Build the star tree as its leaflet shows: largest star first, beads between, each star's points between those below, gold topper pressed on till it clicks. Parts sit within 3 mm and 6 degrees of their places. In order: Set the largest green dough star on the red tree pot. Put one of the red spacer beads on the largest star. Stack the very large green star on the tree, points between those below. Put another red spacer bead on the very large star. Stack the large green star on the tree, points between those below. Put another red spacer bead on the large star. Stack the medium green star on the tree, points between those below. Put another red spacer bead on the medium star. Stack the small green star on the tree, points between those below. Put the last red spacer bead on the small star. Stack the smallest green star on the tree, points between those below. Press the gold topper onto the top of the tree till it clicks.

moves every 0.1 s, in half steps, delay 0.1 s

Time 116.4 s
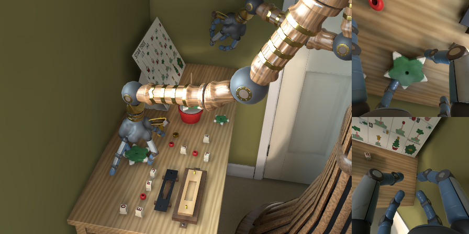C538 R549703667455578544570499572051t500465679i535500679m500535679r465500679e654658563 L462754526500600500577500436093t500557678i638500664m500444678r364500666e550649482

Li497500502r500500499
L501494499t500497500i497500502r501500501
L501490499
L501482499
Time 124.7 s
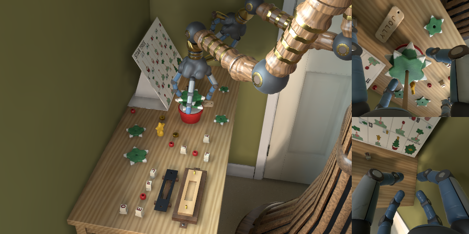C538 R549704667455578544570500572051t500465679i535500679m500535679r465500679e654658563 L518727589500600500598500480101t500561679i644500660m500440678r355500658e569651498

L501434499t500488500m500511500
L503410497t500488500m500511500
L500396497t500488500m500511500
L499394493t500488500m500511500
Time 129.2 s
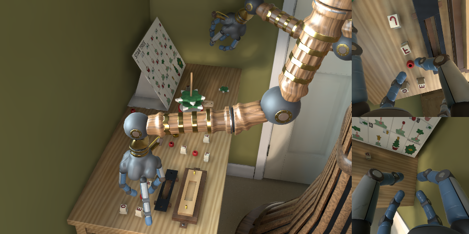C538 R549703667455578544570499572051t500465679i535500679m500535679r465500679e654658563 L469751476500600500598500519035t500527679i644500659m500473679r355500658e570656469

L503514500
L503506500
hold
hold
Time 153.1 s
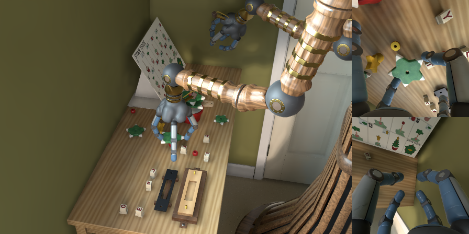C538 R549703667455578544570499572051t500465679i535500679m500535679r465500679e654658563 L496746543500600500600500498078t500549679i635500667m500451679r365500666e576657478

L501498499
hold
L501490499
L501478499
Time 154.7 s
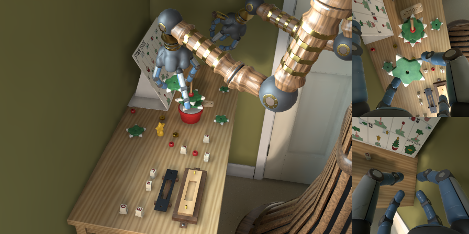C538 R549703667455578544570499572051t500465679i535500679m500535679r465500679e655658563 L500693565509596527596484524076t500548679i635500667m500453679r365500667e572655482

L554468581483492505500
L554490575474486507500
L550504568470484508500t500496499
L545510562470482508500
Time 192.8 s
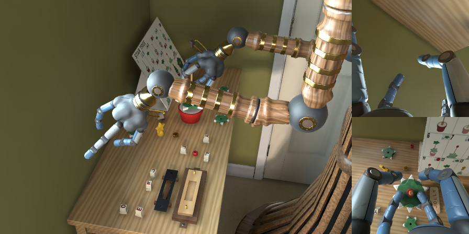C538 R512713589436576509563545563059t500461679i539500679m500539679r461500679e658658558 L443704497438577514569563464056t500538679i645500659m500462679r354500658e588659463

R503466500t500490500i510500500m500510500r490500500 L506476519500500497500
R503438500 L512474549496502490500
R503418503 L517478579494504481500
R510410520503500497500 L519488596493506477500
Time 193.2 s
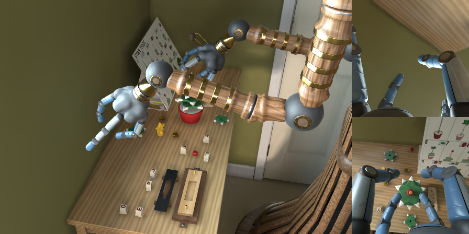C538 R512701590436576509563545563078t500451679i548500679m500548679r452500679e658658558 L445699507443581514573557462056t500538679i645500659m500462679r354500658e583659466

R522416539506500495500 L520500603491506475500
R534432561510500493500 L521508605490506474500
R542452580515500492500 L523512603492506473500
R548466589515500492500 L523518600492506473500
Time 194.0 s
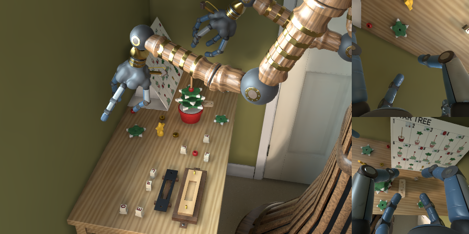C538 R529682623444579525567526569079t500451679i549500679m500549679r451500679e657658560 L454709552479598506584521450056t500538679i645500659m500462679r354500658e555649489

R549492590516500491500 L518554583493506474500e436448576
R548496586515500489500 L515558567494506476500
R545498580513502491500 L511560552495506480500
R545502580515502492500 L507552529498504489500
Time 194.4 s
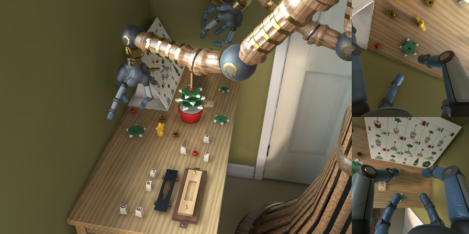C538 R539682643450580533569514571079t500451679i549500679m500549679r451500679e655658562 L457723567498600500584502446056t500538679i645500659m500462679r354500658e542637504

R548506586517502492500 L505536512500502494500
R548512583516502491500 L503520500
R544520576515502492500
R531526555510500496500
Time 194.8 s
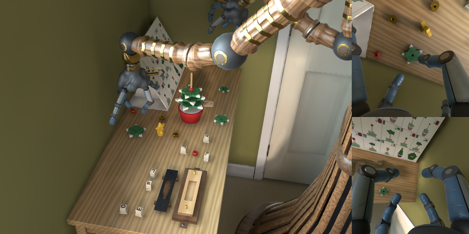C538 R549685662455579542570501572079t500451679i549500679m500549679r451500679e654659563 L458728569501600500583499445056t500538679i645500659m500462679r354500657e539634507

R518526529506500497500
R509516510
hold
hold
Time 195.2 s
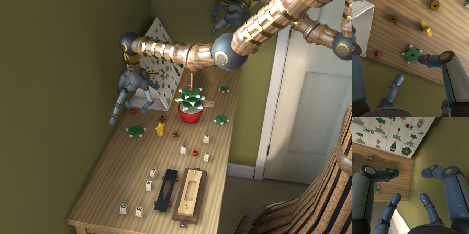C538 R552689667456578544570499572079t500451679i549500679m500549679r451500679e655658563 L458728569500600500583500445056t500538679i645500659m500462679r354500657e539634507

hold
R500498497
L502498496
R499498496 L500498494
hold
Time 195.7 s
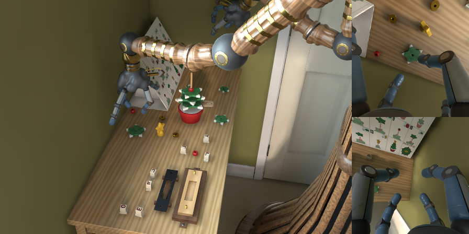C538 R552689666456578544570499572079t500451679i549500679m500549679r451500679e654658563 L458728569500600500583500445056t500538679i645500659m500462679r354500658e539635506

hold
L503498497
R500504497e493506501 L503504497e496502504
R500518497e493520501 L503518497e496516504
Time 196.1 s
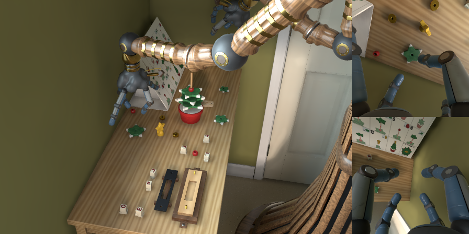C538 R551689666456578544570499572079t500451679i549500679m500549679r451500679e655658563 L458728568500600500583500445056t500538679i645500659m500462679r354500657e539635506

R501534499e496536501 L501536499e494530503
R500546497e497542503 L500546497e493536504
R500550497e499542501 L500548497e494534505
R501544499e497540503 L501542499e494534505
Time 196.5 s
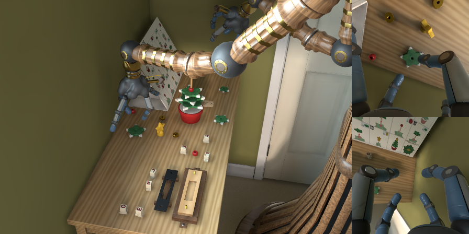C538 R551698666456578544570499572079t500451679i549500679m500549679r451500679e654665563 L458737568500600500583500445056t500538679i645500659m500462679r354500657e539641506

R503540497e498540504 L501540499e494536503
R503536497e497542505 L503536497e496538501
R500526497e494542505 L503526497e499540501
R500510497e493526507 L500510497e497522503
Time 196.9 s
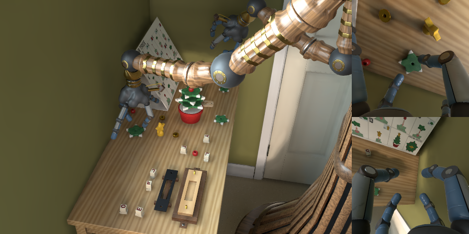C538 R551707666456578544570499572079t500451679i549500679m500549679r451500679e654676563 L458747568500600500583500445056t500538679i645500659m500462679r354500658e539653506

hold
L501498499
hold
hold
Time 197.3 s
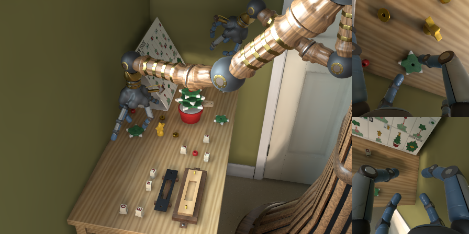C538 R551707666456578544570499572079t500451679i549500679m500549679r451500679e654677563 L458747569500600500583500445056t500538679i645500659m500462679r354500658e539653506

Ri501500500r499500500
Rt500491502i513500503m500509502r486500503
Rt500475505i546500503m500528505r454500503
Rt500456503i577500490m500543503r423500490
Rt500452498i579500477m500550498r421500477
Rt500468496m500536495
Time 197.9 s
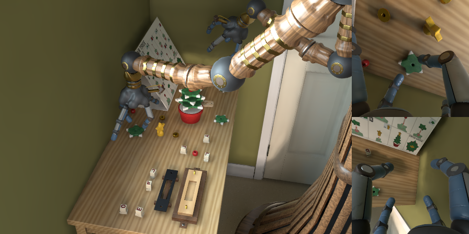C538 R551707666456578544570499572146t500416684i607500679m500582684r393500679e654677563 L458747569500600500583500445056t500538679i645500659m500462679r354500658e539653506

Rt500482496i523500486r478500486
Rt500491498i509500493r491500493
Ri504500496
Rt500499499
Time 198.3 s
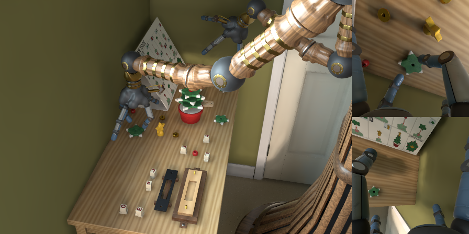C538 R551707666456578544570499572195t500389679i644500659m500609679r356500659e654677563 L458747569500600500583500445056t500538679i645500659m500462679r354500658e539653506

Rt500506500m500498500
Rt500512500m500492500 L500506497
Rt500513500m500488500 L500514497501498501500
Rt500510500m500489500 L500524497
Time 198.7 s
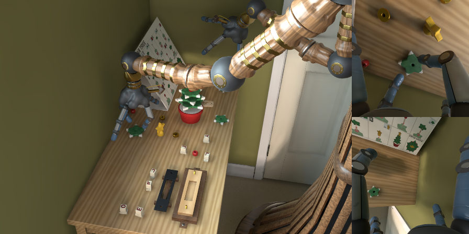C538 R551707666456578544570499572187t500397679i641500662m500604679r354500658e654677563 L458748568500600500583500445056t500538679i645500659m500462679r354500657e539653506

Rt500507500m500490500 L503532497500498500500
Rt500505500m500489500 L501526499
Rt500505500m500489500 L501516499
Rt500506500m500489500
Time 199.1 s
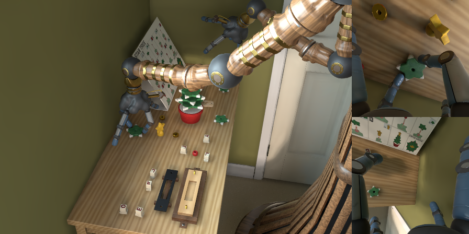C538 R551707666456578544570499572163t500407679i641500662m500590679r354500658e654677563 L458754569500600500584500446056t500538679i645500659m500462679r354500658e537651508

Rt500507500m500489500 L503502497
Rt500508500m500489500
Rt500508500m500489500
Rt500508500m500489500 Lm500499500
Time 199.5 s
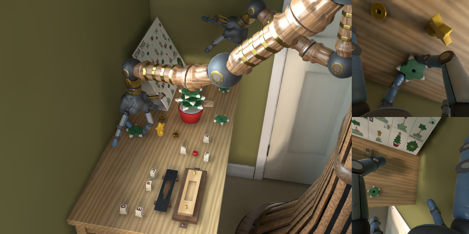C538 R551707666456578544570499572141t500416679i641500662m500577679r354500658e654677563 L458754569500600500584500446055t500538679i645500659m500463679r354500658e537651508

Rt500508500m500488500
Rt500508500m500488500 Lm500498500
Rt500508500m500488500
Rt500508500m500488500
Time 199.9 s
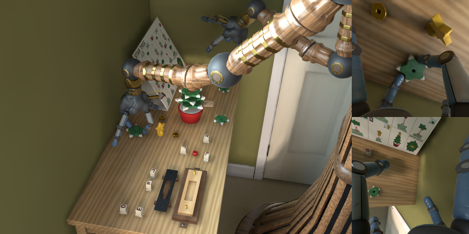C538 R551707666456578544570499572120t500425679i641500662m500565679r354500658e654677563 L458754569500600500584500446055t500537679i645500659m500463678r354500657e536651508

Rt500511500m500487500 Lt500501501
Rt500512500m500487500 Lm499499501
Rt500512500m500487500
Rt500513500m500487500 L502502496
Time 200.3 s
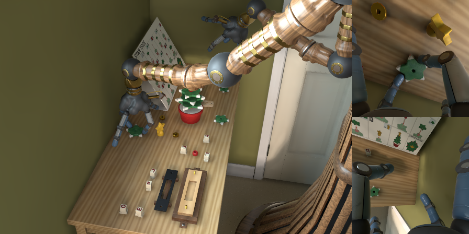C538 R551707666456578544570499572089t500440679i641500662m500548679r354500658e654677563 L458754569500600500584500446055t500537679i645500659m500462678r354500657e536651508

Rt500513499m500487499
Rt500513499m500493499 Lm499498501
Rt500513500m500495500
Rt500511500m500498500 Lt500502500
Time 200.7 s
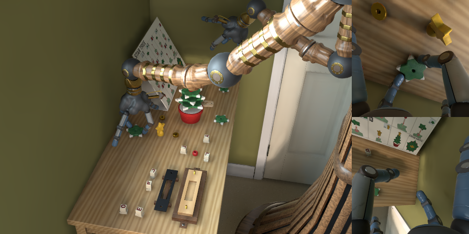C538 R551707666456578544570499572060t500456678i641500662m500535679r354500658e654677563 L458754569500600500584500446055t500537679i645500659m500462679r354500658e536651508

Rt500501500m500496499
Rt500508496i503500497m500485493r502500502
Rt500504500i505500495m500499500r500500499 Lt500496501m500503501
Rt500507498i504500496m500493497r501500501 L504500496m500504500
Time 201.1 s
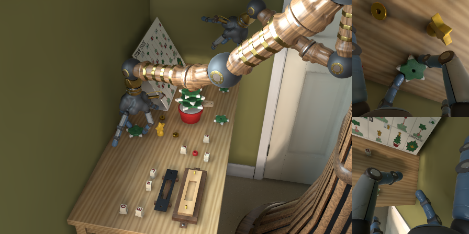C538 R551707666456578544570499572042t500465677i640500663m500526676r355500658e654677563 L457754569500600500584500446056t500538678i645500659m500463679r354500658e537651508

Rt500511495i502500499m500486493r503500503 Lt500495500m500505500
Rt500499501i507500494m500506502r497500497 Lt500494500m500506500
Rt500496503i505500496 Lt500494500m500505500
Ri505500496 Lt500498499m500502499
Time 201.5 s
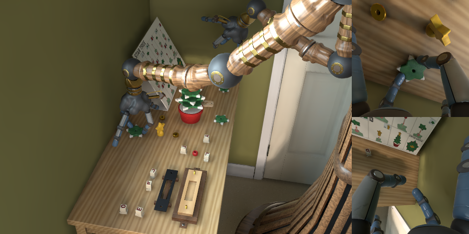C538 R551707666456578544570499572033t500471676i643500660m500524675r357500660e654677563 L458754568500600500584500446047t500533680i645500659m500467679r354500658e537651508

Lt500495497i498500501m500507496r504500504
Lt500496497i495500504r506500505
Lt500494498i493500505m500508497r508500506
Ri502500498 L500506497i496500503r508500506
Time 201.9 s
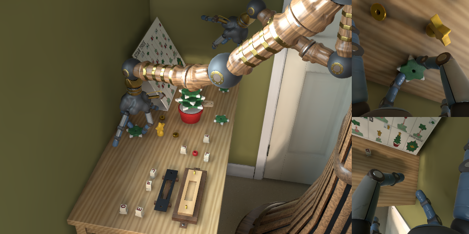C538 R551707666456578544570499572047t500467679i644500659m500533679r354500657e654677563 L458754568500600500584500446045t500533679i638500664m500468678r359500661e537651508

L500508497i499500501r508500506
hold
Ri503500497 L501504499i502500498r508500505
L503498497r508500505
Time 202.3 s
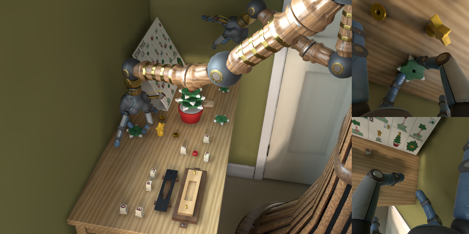C538 R552707666456578544570499572047t500467679i644500660m500533679r354500657e654677563 L458754568501600500584499446044t500532679i634500667m500468678r367500668e536650508

L502490496
L500480497i496500502
L503474497i494500504
L504472499i493500504
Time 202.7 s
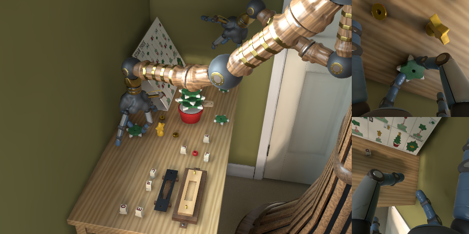C538 R551707666456578544570499572047t500467679i644500660m500533679r354500657e654677563 L458752568500600500584500446044t500531679i632500668m500468678r374500672e538653507

L503478497
L500486497
L500496497
hold
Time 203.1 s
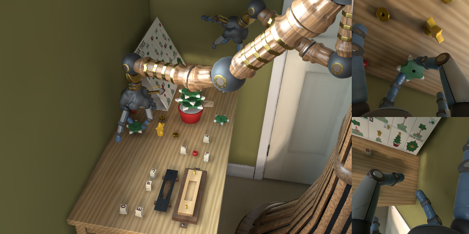C538 R551707666456578544570499572047t500467679i644500660m500533679r354500657e654677563 L458748568500600500584500446043t500531679i626500672m500469678r375500672e539654506

hold
L501482499
L504464499500502500500
L508440500500508500500
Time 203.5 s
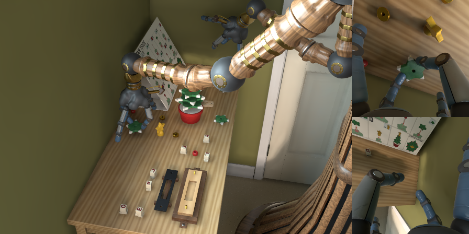C538 R551707666456578544570499572047t500467679i644500660m500533679r354500657e654677563 L458746568500600500584500446043t500531679i626500672m500469678r375500672e540654506

L515420502500514500500
L525406507499516501500
L536402510499518501500
L547406514497520500500
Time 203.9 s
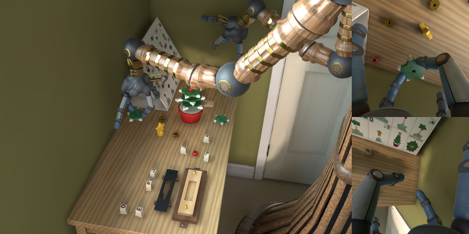C538 R551707666456578544570499572047t500467679i644500660m500533679r354500657e654677563 L462728570498600500578501438042t500531679i626500672m500469678r375500672e545658503

L556412520499520499500
L563416522499520499500
L568420522497520500500
L575428527496522498500
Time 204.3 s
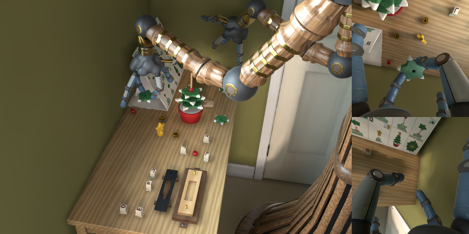C538 R551707666456578544570499572047t500467679i644500660m500533679r354500657e654677563 L472711574498600500569502428042t500531679i626500672m500469678r375500672e549660503

L575438527497520497500
L553458517499512499500
L529480509499506499500
L515490505500504497500
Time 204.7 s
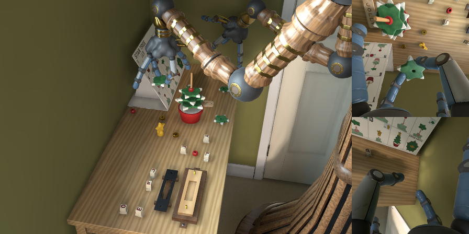C538 R551707666456578544570499572047t500467679i644500660m500533679r354500657e654677563 L487698579497600499559501419042t500531679i626500672m500469678r375500672e553662504

L511484509501504499500e475492490
L511484509e449490470
L516492499499502499500e443490460
L519496497499504499500e455490465
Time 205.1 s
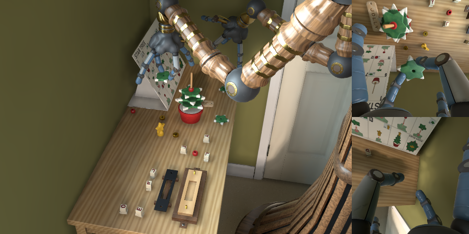C538 R551708666456578544570499572047t500467679i644500660m500533679r354500657e654677563 L490695581497600499557501418042t500531679i626500672m500470678r375500672e546660499

L517492501501504499500e464488475
L515490502501504499500e467488481
L515490502e471490486
L515490502500504497500e475490490
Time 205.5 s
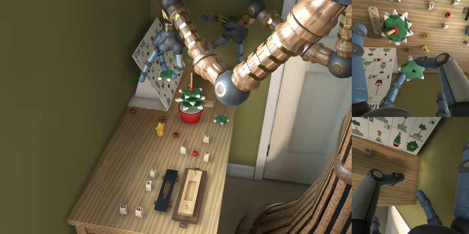C538 R551707666456578544570499572047t500467679i644500660m500533679r354500657e654677563 L493694582497600499554501416041t500531679i626500672m500470678r375500672e540659495

L520488504e475488490
L545478514500510500500e464480487
L572470524500516500500e452472489
L586476527500518500500e463474501
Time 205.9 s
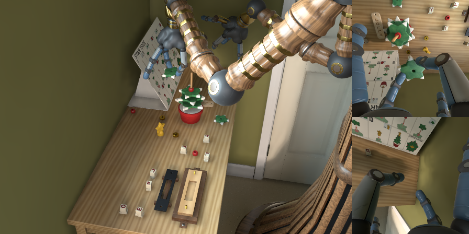C538 R551707666456578544570499572047t500467679i644500660m500533679r354500657e654677563 L501691585497600499549501413041t500531679i626500672m500470678r375500672e532655492

L588488529499516499500e484484512
L565504522499512499500e491490511
L536516510e494496503
L514514501
